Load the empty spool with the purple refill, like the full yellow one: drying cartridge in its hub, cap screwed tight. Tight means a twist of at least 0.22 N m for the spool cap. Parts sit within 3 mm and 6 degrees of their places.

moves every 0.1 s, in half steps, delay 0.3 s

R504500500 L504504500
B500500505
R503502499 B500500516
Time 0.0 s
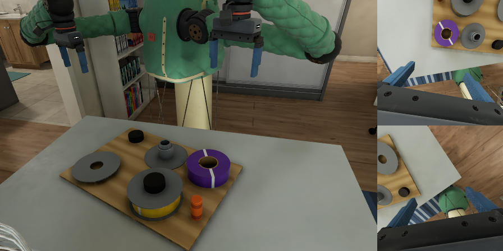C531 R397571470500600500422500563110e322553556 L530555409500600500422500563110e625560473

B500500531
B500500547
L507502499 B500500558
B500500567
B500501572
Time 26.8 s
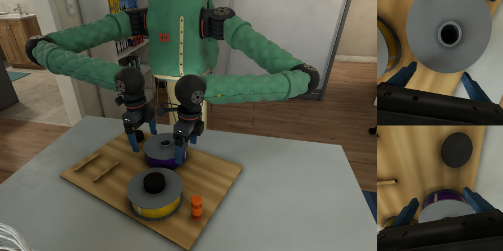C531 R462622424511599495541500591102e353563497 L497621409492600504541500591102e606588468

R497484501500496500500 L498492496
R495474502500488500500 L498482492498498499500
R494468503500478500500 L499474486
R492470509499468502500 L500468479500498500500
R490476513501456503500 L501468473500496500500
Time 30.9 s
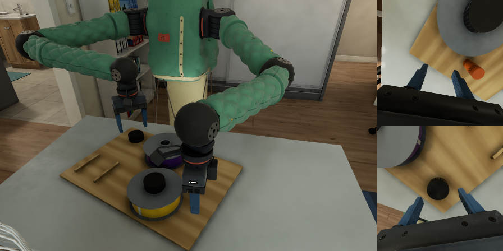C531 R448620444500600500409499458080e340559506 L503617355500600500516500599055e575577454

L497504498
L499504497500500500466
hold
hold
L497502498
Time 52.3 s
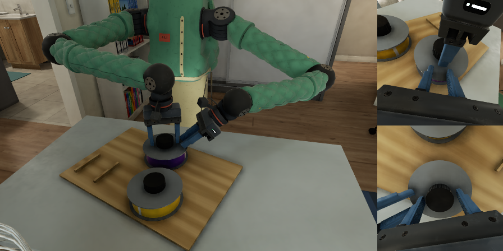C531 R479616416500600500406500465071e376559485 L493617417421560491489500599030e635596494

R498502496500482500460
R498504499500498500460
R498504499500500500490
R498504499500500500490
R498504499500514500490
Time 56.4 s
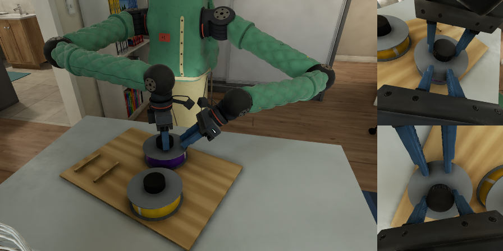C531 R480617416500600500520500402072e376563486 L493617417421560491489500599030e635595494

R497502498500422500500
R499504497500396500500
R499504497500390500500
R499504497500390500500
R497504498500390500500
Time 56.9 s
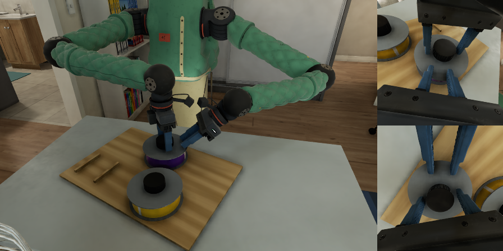C531 R479617416500600500554500416072e376562486 L493617417421560491489500599030e635595494

R497506498502388501500
R498504499502390501500
R499504497500390500500
R499504497501388498500
R497504498501390498500
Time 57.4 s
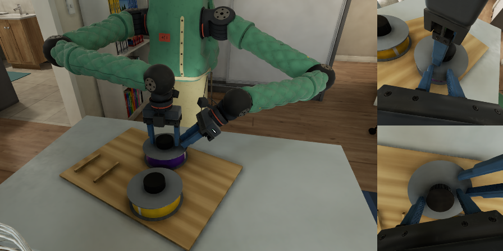C531 R479617416499600500600501501072e377561485 L493617417421560491489500599030e635595494

R498502499500390500500
R499502497500390500500
R499504497500388500500
R498504496500392500500
R497504498500392500500
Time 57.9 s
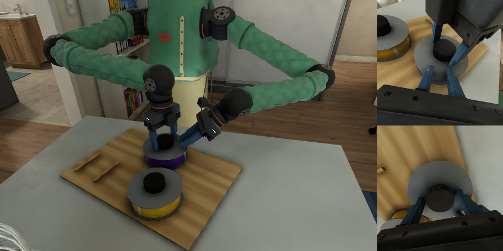C531 R479617416500600500552500585072e376560485 L493617417421560491489500599030e635595494

R498502499500390500500
R498504499501388498500
R499504497502392501500
R498504496502390501500
R499502497500388500500
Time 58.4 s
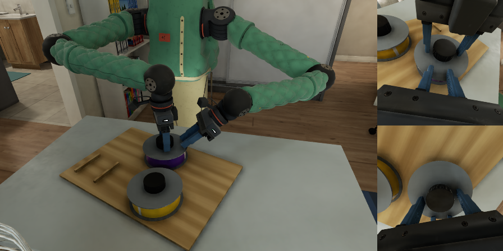C531 R479617416500600499456500590072e376560486 L493617417421560491489500599030e635595494

R497504498500388500500
R498504499500390500500
R499504497500390500500
R499504497500392500500
R498504496502390501500
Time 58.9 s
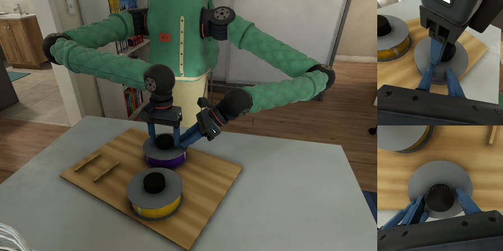C531 R479617416499600500401500510072e376559485 L493617417421560491489500599030e635595494

R498504496502410501460
R499504497500452500460
R498504499500484500460
R498504499500498500460
R497504498501500498490
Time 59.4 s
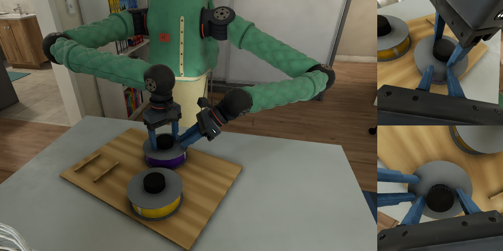C531 R479617415499600500429500430072e377559485 L493617417421560491489500599030e635595494

R497504498501502498490
R497504498500522500490
R498504499500564500500
R498504499501598498500
R498504499501610498500
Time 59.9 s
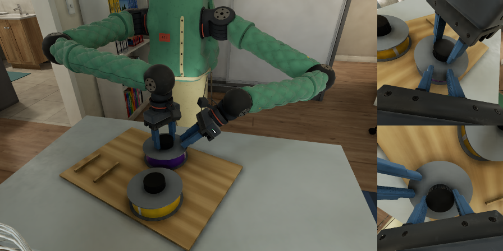C531 R479617416500600500429500429055e376559485 L493617417421560491489500599030e635596494

R498504499500614500500e497486501
R498504499501612498500
R498504499501614498500
R498504499501612498500
R499504497501612498500
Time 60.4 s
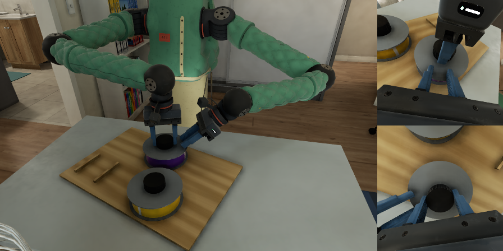C531 R479617416499600500401499512055e376559485 L493617417421560492489500599030e635595494

R499504497501612498500
R499506497498614499500
R499506497498612499500e495488502
R499506497498612499500
R499506497498612499500
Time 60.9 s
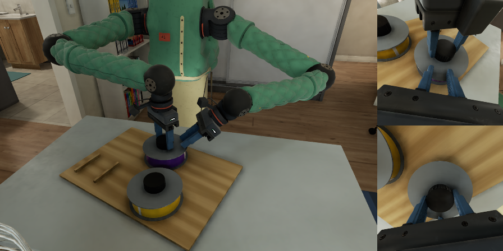C531 R479617416499600500458500591055e376560485 L493617417421560491489500599030e635595494

R499506497498612499500
R499506497498614499500
R499506497498612499500
R499506497498614499500
R499506497500614500500
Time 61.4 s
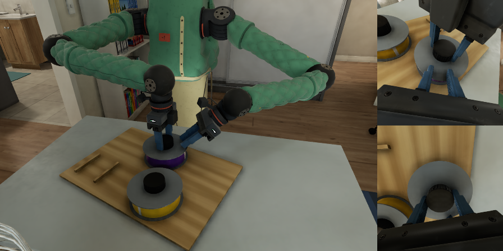C531 R479617416500600500556500583055e376561485 L493617417421560491489500599030e635595494

R498506496500612500500
R498506496500612500500
R498506496500614500500e498484499
R498506496500612500500
R498506496500612500500
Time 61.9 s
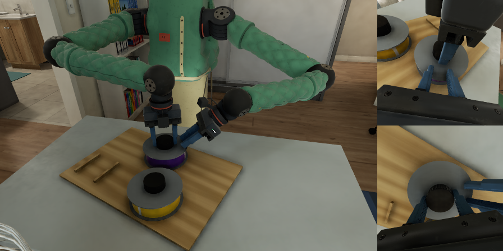C531 R479618416500600500600500494055e376563486 L493617417421560491489500599030e635595494

R498506496500604500500
R498506496500580500500
R498506496500562500500
R498506496500556500500
R498506496500556500500
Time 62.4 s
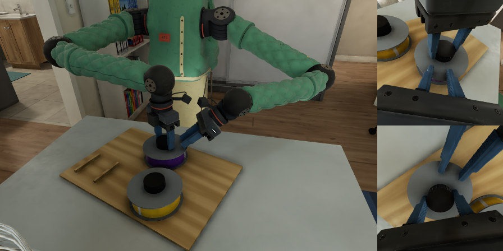C531 R480618416500600500552500415055e376563486 L493617417421560491489500599030e635596494

R498506496500556500500
R498506496500546500500
R498506496500526500500
hold
hold
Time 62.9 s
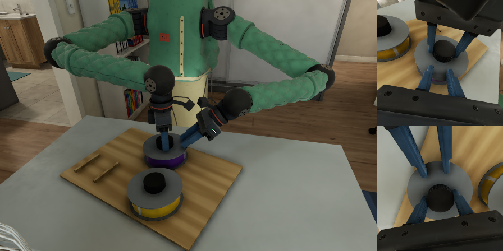C531 R479618416500600500505500400055e376563486 L493617417421560491489500599030e635596494

R498506496500502500525
hold
hold
hold
hold
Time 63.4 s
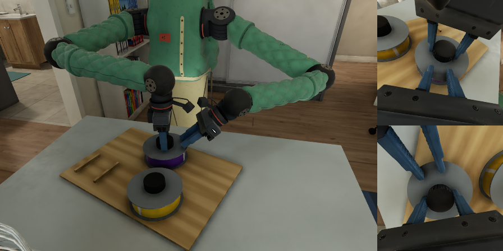C531 R479618416500600500499500400074e376564486 L493617417421560491489500599030e635596494

R499496497 L498516499
R498488499 L500508500
R496472500 L504494500
R491458504 L509476500501500498540
R483444513 L521452503501500498540
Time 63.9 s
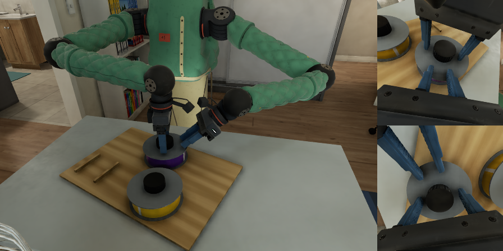C531 R479617416500600500499500400080e376563486 L493617417421561492489500599030e635595494

R472434525 L536438505501500498540
R461430536 L548430504498500499533
R453434542 L555428504
R452442540 L554434503
R460452535 L546444501e544454536
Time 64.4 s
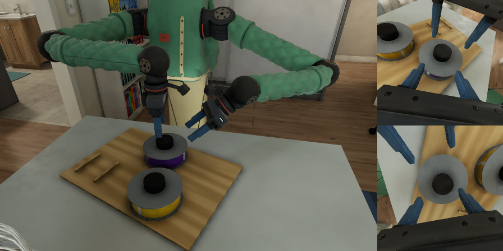C531 R474601421500600499499499400080e369555488 L501604418422561491489500599071e640589497

R470466524 L535460499
R479480516 L521476500
R489492507 L510490499
hold
hold
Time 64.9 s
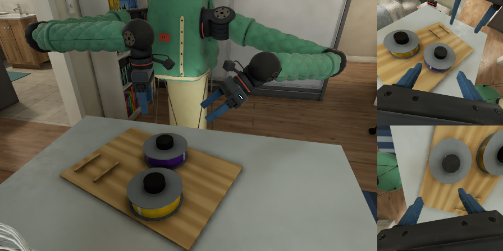C531 R465588429500600499499499400080e359549493 L512590419422561491489500599080e647581502

hold
hold
hold
hold
hold
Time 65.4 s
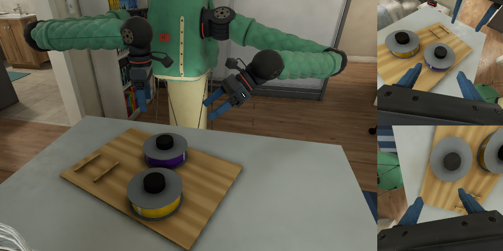C531 R465588430500600500499500400080e358548494 L513589419422561491489500599080e647581502

hold
hold
hold
hold
hold
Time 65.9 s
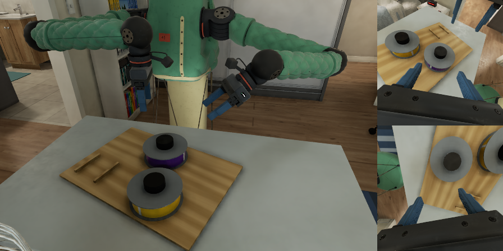C531 R465588430500600500499500400080e358549494 L513589419422561491489500599080e647581502

done
